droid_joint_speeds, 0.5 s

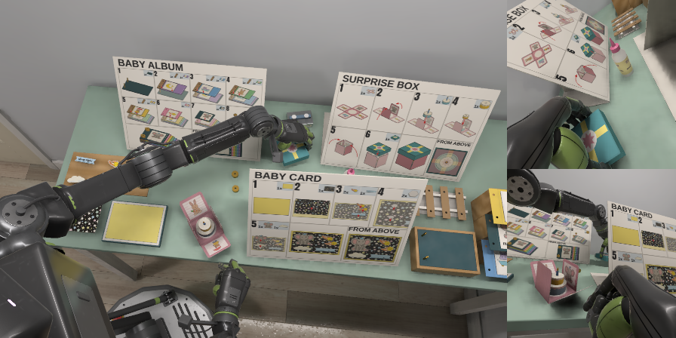R joints 28 39 -76 113 -12 -19 83, 355 50 43, 6 66 -75, 78 44 45, 0, tips 21 44 80, 18 47 124, 6 44 75, -10 40 66, -22 38 59. L joints 55 17 -25 43 36 -56 -8, 697 258 53, 0 -2 -100, -98 17 -1, 74, tips 16 -4 125, 21 -93 126, 4 -93 125, -13 -93 122, -28 -90 109. Torso joints 456. Base. Camera 328 -180 1147, 20 37 -91, 88 -47 0

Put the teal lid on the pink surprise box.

[0.00, 0.00, 0.00, 0.00, 0.00, 0.00, 0.00, 1.00, 0.000, 0.000, 0.000, 0.000, 0.000, 0.000, 0.000, 0.000, 0.000, 0.000, 0.000, 0.000, 0.000, 0.000, 0.000, 0.05, 0.18, 0.17, 0.58, 0.14, -0.59, 0.30, 0.38, 0.000, 0.000, 0.000, 0.000, 0.000, 0.000, 0.000, 0.000, 0.000, 0.000, 0.003, 0.000, 0.000, 0.000, 0.000, 0.000, 0.000, 0.000, 0.000]
